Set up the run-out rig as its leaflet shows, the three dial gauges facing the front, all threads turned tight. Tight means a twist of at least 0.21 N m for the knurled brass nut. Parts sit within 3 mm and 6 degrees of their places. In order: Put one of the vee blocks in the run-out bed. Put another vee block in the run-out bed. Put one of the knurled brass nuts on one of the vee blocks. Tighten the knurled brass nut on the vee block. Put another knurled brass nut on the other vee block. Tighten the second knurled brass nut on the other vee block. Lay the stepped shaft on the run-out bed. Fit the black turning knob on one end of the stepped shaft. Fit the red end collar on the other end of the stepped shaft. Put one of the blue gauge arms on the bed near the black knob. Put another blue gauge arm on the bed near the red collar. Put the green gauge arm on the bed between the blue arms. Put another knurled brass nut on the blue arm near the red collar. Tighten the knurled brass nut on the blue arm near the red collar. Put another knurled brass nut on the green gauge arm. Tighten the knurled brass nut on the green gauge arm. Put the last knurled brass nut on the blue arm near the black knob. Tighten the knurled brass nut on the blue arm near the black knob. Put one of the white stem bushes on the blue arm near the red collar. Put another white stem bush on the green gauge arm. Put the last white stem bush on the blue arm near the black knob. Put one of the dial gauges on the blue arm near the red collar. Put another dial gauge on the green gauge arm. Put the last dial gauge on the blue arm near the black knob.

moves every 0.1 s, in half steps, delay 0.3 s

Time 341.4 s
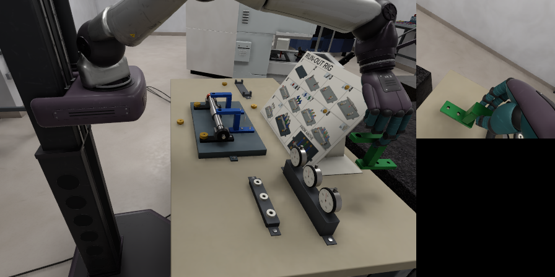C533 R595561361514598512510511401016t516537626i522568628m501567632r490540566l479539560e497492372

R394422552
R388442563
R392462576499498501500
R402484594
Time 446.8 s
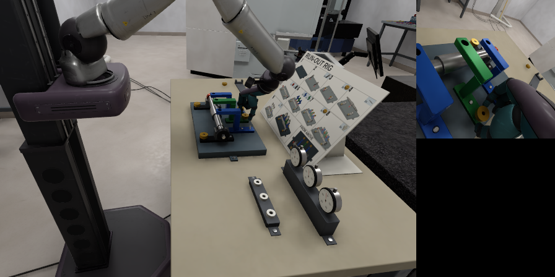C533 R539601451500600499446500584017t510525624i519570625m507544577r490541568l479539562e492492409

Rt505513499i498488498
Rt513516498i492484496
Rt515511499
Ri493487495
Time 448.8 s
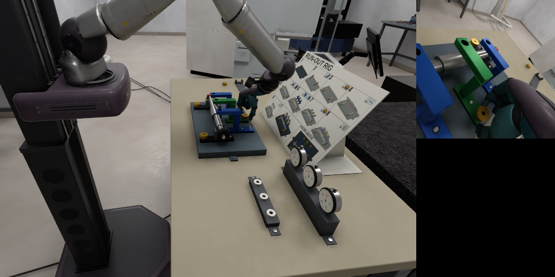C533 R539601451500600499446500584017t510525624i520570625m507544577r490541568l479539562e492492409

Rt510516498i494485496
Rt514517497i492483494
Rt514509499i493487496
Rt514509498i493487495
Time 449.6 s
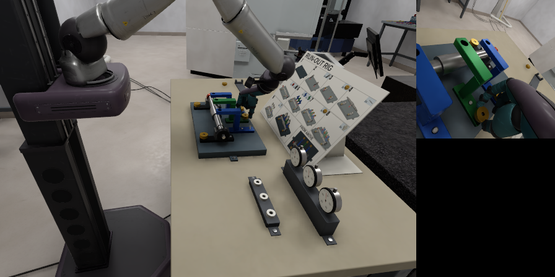C533 R539601451500600499446500584003t504535624i528562625m507544577r490541568l479539562e492492409

Ri494484494
Rt511517494
hold
Rt502498500i498501500
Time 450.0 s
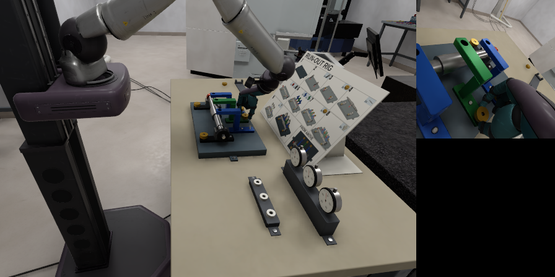C533 R539601451500600499446500584010t511530624i520565625m507544577r490541568l479539562e492493409

Rt500495500i498504500
Ri499505500
Rt495497500i505502500
Rt488501500i511499500
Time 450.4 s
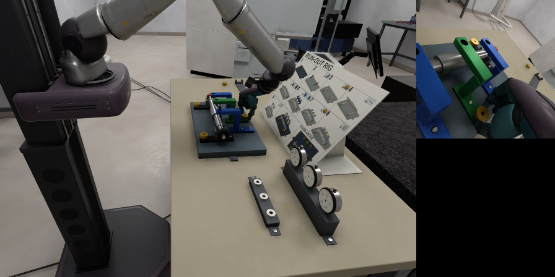C533 R539601451500600499446500584014t515527624i515568625m507544577r490541568l479539562e492492409

Rt485506500i515494500
Rt487508499i513493499
Rt496510499i504491499
Rt507514499i496487497
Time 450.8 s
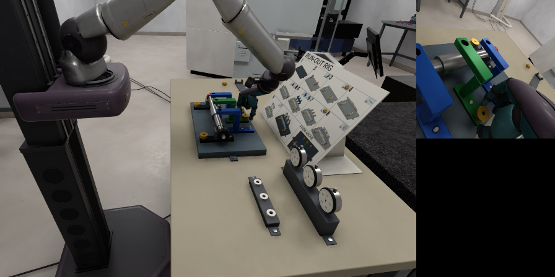C533 R539601451500600499446500584015t504526625i526568625m507544577r490541568l479539562e492492409

Rt513517498i491483495
Rt514510499i492486496
Rt514509499
Rt514510498i493487495
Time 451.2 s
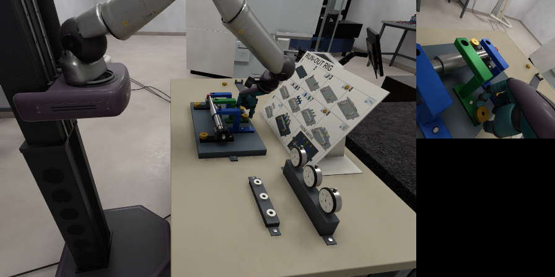C533 R539601451500600499446500584001t501536624i530560625m507544577r490541568l479539562e492492409

Rt513512496i493486494
Rt513513495i493485493
Rt513515494i494485493
Rt512516494i494484494
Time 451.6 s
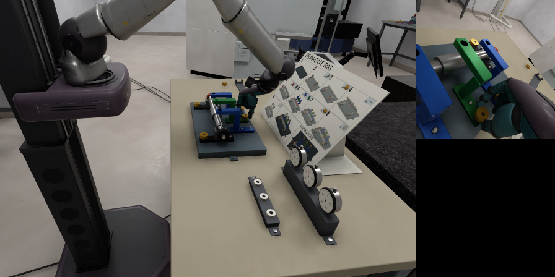C533 R539601451500600499446500584005t505533625i527563626m507544577r490541568l479539562e492492409

Rt511517494
hold
Rt502499500i498500500
Rt500496500i499503500
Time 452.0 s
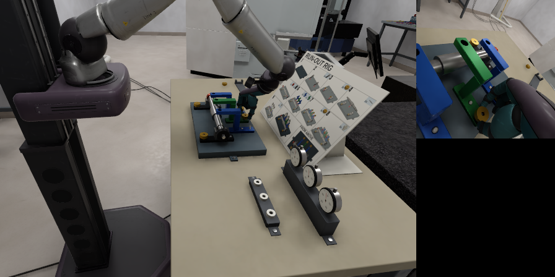C533 R539601451500600499446500584010t512530624i519566625m507544577r490541568l479539562e492493409

Rt500495499i499505499
Rt497496499i503503499
Rt491499500i509500500
Rt485504500i513496500
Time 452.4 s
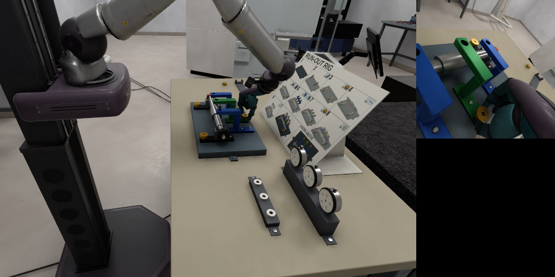C533 R539601451500600499446500584014t515527625i515568625m507544577r490541568l479539562e492492409

Rt485508500i513493500
Rt492509500i507492500
Rt502512499i499489498
Rt511516498i493484496
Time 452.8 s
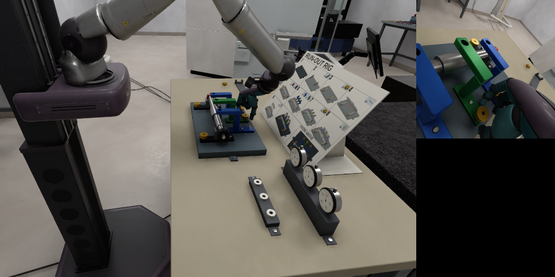C533 R539601451500600499446500584015t503526624i526568625m507544577r490541568l479539562e492492409

Rt513516497i491483494
Rt514509499i493487496
Rt514509498i493487495
Rt515510497
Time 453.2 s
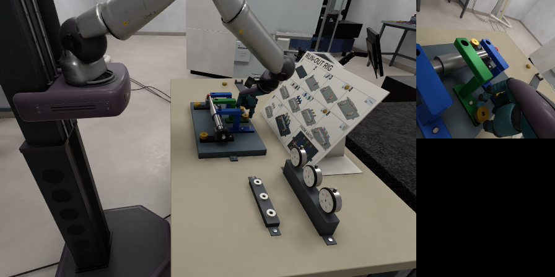C533 R539601451500600499446500584000t501537624i529561625m507544577r490541568l479539562e492492409

Rt513512496i493485494
Rt513514495
Rt513515494i494484493
Rt512517494i495483494
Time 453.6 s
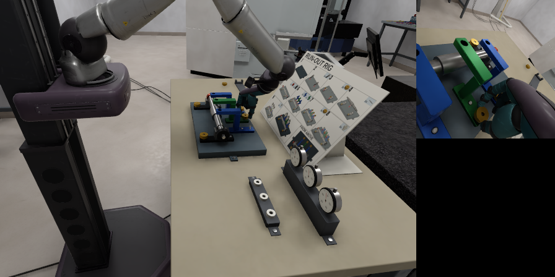C533 R539601451500600499446500584006t507532625i525563626m507544577r490541568l479539562e492492409

hold
hold
Rt500497499i498502499
Rt499494499i499505499
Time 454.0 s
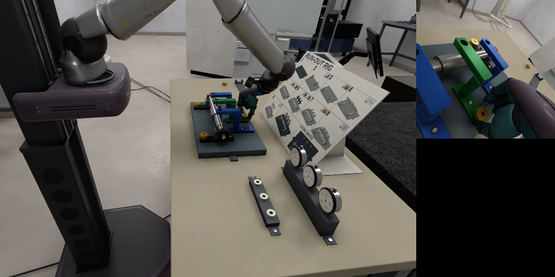C533 R539601451500600499446500584010t514530624i518566625m507544577r490541568l479539562e492493409

Rt498495500i501505500
Rt493498500i506502500
R497500503t487502500i512497500
Rt484507500i514493500
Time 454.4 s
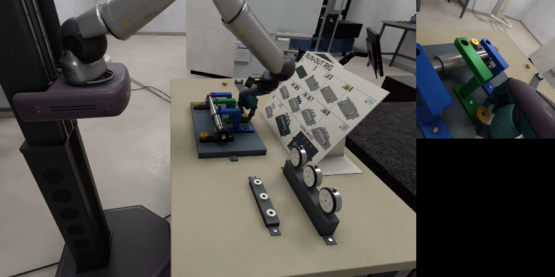C533 R539601451500600499446500584017t515525624i515570625m507544577r490541568l479539562e492492409

Rt489508500i510492500
Rt498511500i502490499
Rt509515499i495486497
Rt514517497i492483494
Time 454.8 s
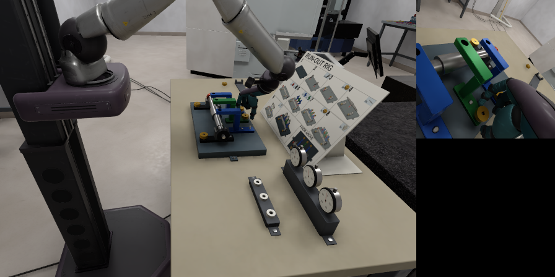C533 R539601451500600499446500584012t500528624i529566625m507544577r490541568l479539562e492492409

Rt515510498i493486495
Ri492487495
Rt514509498
R497500500t513511496i492486494
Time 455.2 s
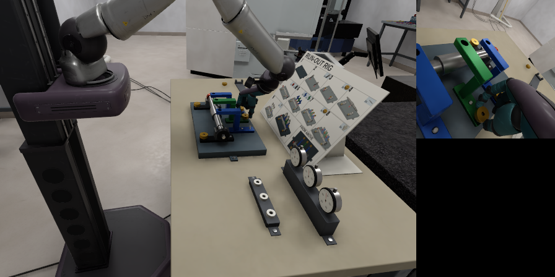C533 R539601451500600499446500584000t502537624i530561625m507544577r490541568l479539562e492493409

Rt513513495
Rt513515494i494484493
Rt512516494i494484493
Rt511517494i495483494
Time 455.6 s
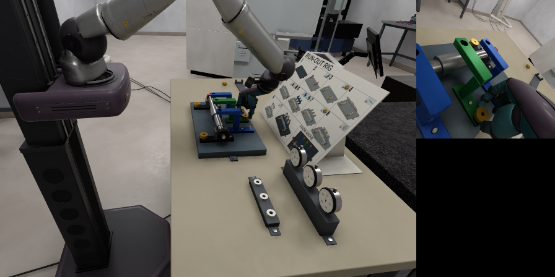C533 R539601451500600499446500584007t507532624i524564625m507544577r490541568l479539562e492493409

hold
Rt501499500i498501500
Rt500495500i500504500
Rt499495500i500505500
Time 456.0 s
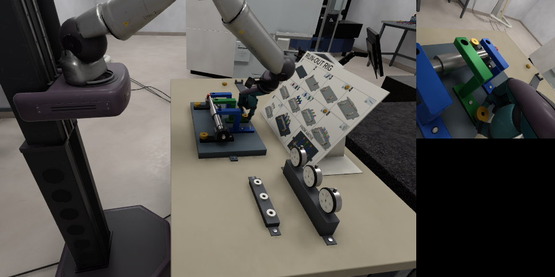C533 R539602451500600499446500584010t515530624i515566625m507544577r490541568l479539562e492493409

Rt496497500i504503500
Rt489500500i510499500
Rt485505500i514495500
Rt486508500i513492500
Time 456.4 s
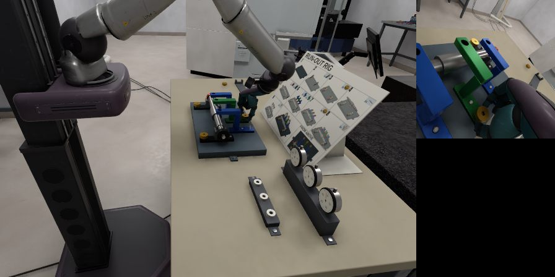C533 R539601451500600499446500584017t515525624i515570625m507544577r490541568l479539562e492493409

Rt494510499i506491499
Rt505513499i498488498
Rt513516497i492484495
Rt515510499i492486495
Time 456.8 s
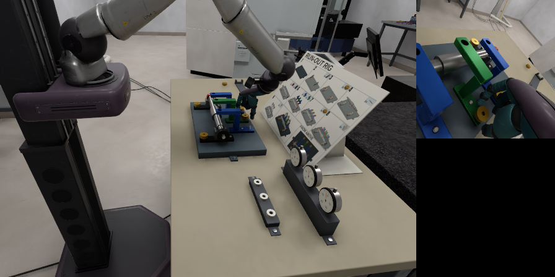C533 R539601451500600499446500584010t498530625i531565625m507544577r490541568l479539562e492493409

hold
Rt514510498i493487495
Ri492486494
Rt513513496
